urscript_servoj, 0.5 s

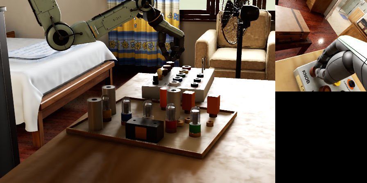R joints -34 13 102 2 -78 -2, 541 349 96, 0 1 -100, 80 60 0, 0, tips 20 48 147, 30 64 149, 8 65 149, -13 49 78. Torso joints 708. Camera 911 -1252 433, -29 91 -28, 95 30 -2
servoj([-0.6015, 0.2312, 1.7778, 0.0342, -1.3644, -0.0400])
rq_move(255)
set_thumb([0.020, 0.048, 0.147])
set_index([0.030, 0.064, 0.149])
set_middle([0.008, 0.065, 0.149])
set_ring([-0.013, 0.049, 0.078])
set_torso([0.708])

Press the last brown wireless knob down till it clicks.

servoj([-0.6006, 0.2263, 1.7603, 0.0351, -1.3430, -0.0414])
rq_move(248)
set_thumb([0.019, 0.045, 0.149])
set_index([0.031, 0.067, 0.150])
set_middle([0.008, 0.068, 0.150])
set_ring([-0.013, 0.048, 0.080])
